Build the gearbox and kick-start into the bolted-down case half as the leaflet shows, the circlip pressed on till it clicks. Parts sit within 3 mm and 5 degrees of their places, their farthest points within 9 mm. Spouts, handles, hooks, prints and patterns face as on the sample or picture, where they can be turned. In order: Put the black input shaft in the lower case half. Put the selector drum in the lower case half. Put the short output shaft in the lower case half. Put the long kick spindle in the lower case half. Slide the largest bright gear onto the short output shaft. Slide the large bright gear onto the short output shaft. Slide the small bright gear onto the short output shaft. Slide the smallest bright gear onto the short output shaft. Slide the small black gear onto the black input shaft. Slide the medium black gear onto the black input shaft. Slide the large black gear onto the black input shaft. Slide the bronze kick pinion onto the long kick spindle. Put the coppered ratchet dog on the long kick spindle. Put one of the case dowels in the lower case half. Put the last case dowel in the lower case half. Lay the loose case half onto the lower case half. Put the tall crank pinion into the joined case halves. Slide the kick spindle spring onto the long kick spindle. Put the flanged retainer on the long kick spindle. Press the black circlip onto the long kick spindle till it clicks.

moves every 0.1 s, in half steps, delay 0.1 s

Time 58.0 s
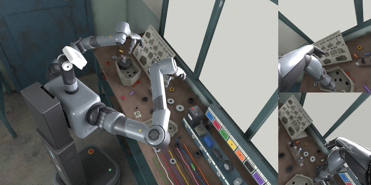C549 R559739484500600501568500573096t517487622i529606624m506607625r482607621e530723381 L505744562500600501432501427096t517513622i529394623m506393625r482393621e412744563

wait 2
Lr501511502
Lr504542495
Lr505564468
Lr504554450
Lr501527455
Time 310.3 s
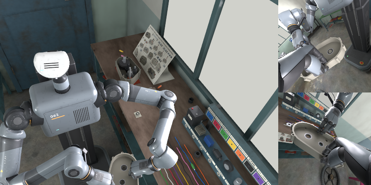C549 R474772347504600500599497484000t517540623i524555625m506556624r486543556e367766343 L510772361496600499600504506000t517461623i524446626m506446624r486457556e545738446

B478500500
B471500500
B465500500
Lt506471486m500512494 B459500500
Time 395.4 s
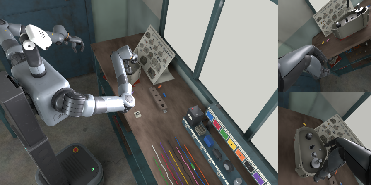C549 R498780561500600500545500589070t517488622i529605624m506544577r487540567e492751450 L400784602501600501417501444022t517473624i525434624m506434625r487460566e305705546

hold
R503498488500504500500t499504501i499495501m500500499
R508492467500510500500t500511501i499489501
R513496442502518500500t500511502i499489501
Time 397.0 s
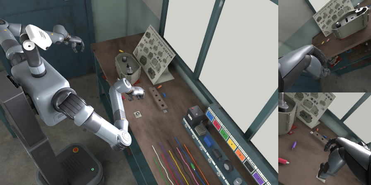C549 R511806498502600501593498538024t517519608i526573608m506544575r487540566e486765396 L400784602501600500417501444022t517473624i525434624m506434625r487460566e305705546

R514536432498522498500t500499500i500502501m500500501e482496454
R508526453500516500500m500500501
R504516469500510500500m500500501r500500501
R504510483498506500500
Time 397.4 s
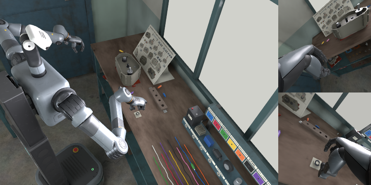C549 R513812486502600501597497526025t517518607i527575609m506544575r487540566e483764388 L400784602501600500417501444022t517473624i525434624m506434625r487460566e305705546

R503504494
hold
hold
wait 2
R500520502t500501500i500499499
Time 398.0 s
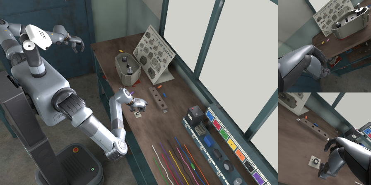C549 R514812485502600500597498525025t517518608i527575609m506544575r487540567e483764388 L400784602501600501417501444022t517473624i525434624m506434625r487460566e305705546

R502540504t500504499i499496498m500500499r500500499
R502548502t500502500i500498500m500501500r500500501
R500544500502500500500t500503500i500497500m500500499r500500499
R500534500t501507499i500493499m500500498r500500498
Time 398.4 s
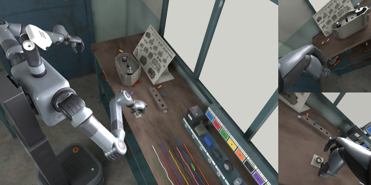C549 R514821486502600500597498525022t517520607i526572608m506544575r487540567e481767388 L400784602501600501417501444022t517473624i525434624m506434625r487460566e305705546

R498522500t500499500i500499500m500499500r500501500
R500514500t500503499i500496499m500500499r500500499
R500510500t499498501i500503501m500500502r500500502
R500506500
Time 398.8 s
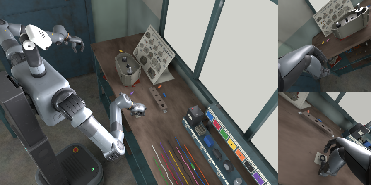C549 R514825486502600501597497525017t518523607i526569608m506544574r487541566e480768389 L400784602501600501417501444022t517473624i525434624m506434625r487460566e305705546

Rt500498501r500500501
hold
hold
Rt500505500i500495500
hold
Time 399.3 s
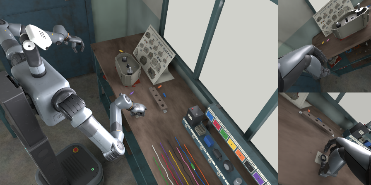C549 R514826486502600501597497525019t517522608i526571609m506544575r487540567e480768389 L400784602501600501417501444022t517473624i525434624m506434625r487460566e305705546

hold
Ri500495500
Rt500501500i500495500
Rt500501500
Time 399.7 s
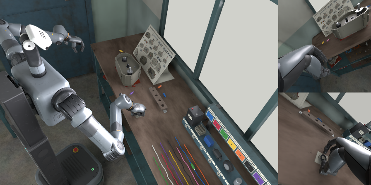C549 R514826486502600501597497525011t517527608i526565609m506544575r487540567e480768389 L400784602501600501417501444022t517473624i525434624m506434625r487460566e305705546

Rt500503500i500495500
Rt500503500i500495500
Rt500499500i500499500
Rt500501499i500498499m500500498r500500498
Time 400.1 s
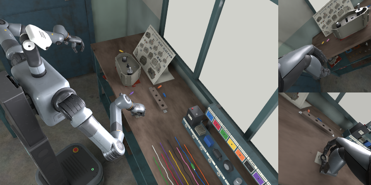C549 R514826486503600501597497525008t517528608i525561610m506544575r487540567e480768389 L400784602501600501417501444022t517473624i525434624m506434625r487460566e305705546

Ri500499498m500500497r500500497
Rt501504499i500498499
Ri500497499m500500497r500500497
Rt501502499m500500497
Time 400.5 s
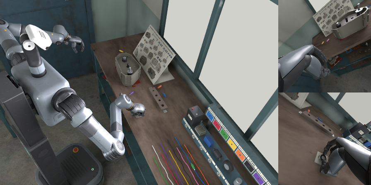C549 R514826486502600501597497525008t517528608i525561609m506544572r487540564e480768389 L400784602501600501417501444022t517473624i525434624m506434625r487460566e305705546

Rm500500497r500501498
R498490504
R497470510e511494509
R493454529e517496524
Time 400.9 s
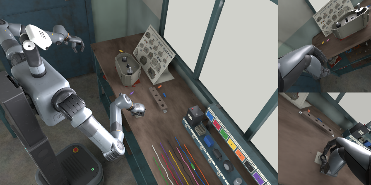C549 R514824486502600501597497525008t517528608i525561609m506544569r487541562e481768389 L400784602501600501417501444022t517473624i525434624m506434625r487460566e305705546

R488446554500502500500
R485446572
R482448585
R482450587498502500500
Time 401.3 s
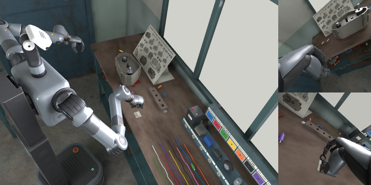C549 R511813499502600501597497524008t517528608i525561609m506544569r487541562e484770404 L400784602501600501417501444022t517473624i525434624m506434625r487460566e305705546

R480452587
R480452585500502500500e509494594
R480450587e507486594
R482452585e501484593
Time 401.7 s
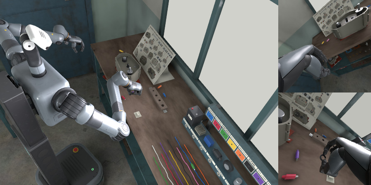C549 R507802518502600500597498522008t517528608i525561609m506544569r487541562e486770425 L400784602501600501417501444022t517473624i525434624m506434625r487460566e305705546

R482452585502502500500e495480593
R482452585e491474592
R480452587e489466590
R482454583500502500500
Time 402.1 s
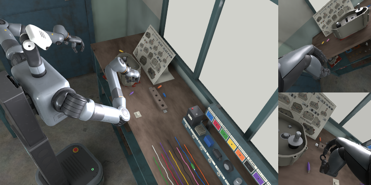C549 R503791538502600500598498521008t517528608i525561609m506544569r487541562e484764446 L400784602501600501417501444022t517473624i525434624m506434625r487460566e305705546

R483456577
R484462568
R487470556
R492480537
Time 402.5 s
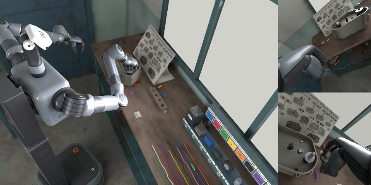C549 R499782554502600500598498520008t517528608i525561609m506544569r487541562e479756462 L400784602501600501417501444022t517473624i525434624m506434625r487460566e305705546

R497488523
R497494512
R498498504
hold
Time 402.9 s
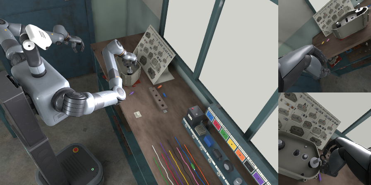C549 R498780559502600500598498520008t517528608i525561609m506544569r487541562e478754465 L400784602501600501417501444022t517473624i525434624m506434625r487460566e305705546

hold
hold
R500500500500502500500
hold
R500498500
